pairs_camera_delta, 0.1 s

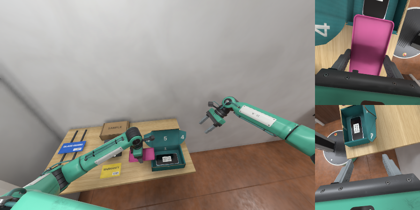R 300 142 703, -56 71 42, -9 -56 82, 72. L -104 318 696, 9 76 65, 10 64 -76, 79. Base. Head 10 39. Camera 796, 0 -77 -63

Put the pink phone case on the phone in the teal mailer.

R: position x=+0 y=+0 z=+0 | L: position x=+57 y=-2 z=+2 rotation rx=+0.1 ry=+0.1 rz=-0.1 grip=-3 | base forward=+0 left=+0 turn_left=+0.0 | head pan=+0.0 tilt=+0.1
